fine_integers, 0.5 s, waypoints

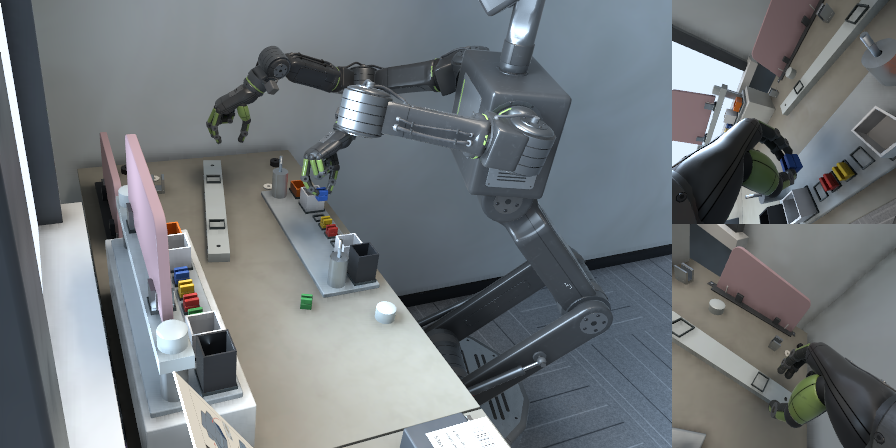R 642 -192 147, 2 1 -100, 98 18 2, 41, tips 15 19 124, 23 75 126, 7 75 125, -10 40 66, -22 39 59. L 410 20 133, -11 37 -92, -96 -29 0, 18, tips 15 -30 124, 24 -63 125, 6 -63 125, -10 -43 56, -22 -41 51. Base. Camera 508 1351 879, -9 -84 -53, -99 4 10
64238,-19153,14728,20085,24121,324,4059,1528,1895,12419,2345,7450,12550,659,7458,12547,-980,4005,6556,-2152,3942,5942,40976,2044,13300,-23065,17014,4635,1807,1502,-2999,12395,2356,-6333,12506,603,-6278,12530,-1033,-4302,5562,-2185,-4142,5067,0,0,0

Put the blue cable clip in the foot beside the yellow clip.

68608,-22397,12874,20518,23783,114,4077,1538,1876,12421,2341,7456,12548,661,7464,12543,-985,3999,6575,-2105,3948,5955,40337,-4251,7047,-23479,16709,4646,321,1695,-5006,11697,2236,-5422,12211,568,-5283,12127,-1056,-4334,5541,-2127,-4096,5153,19,0,0
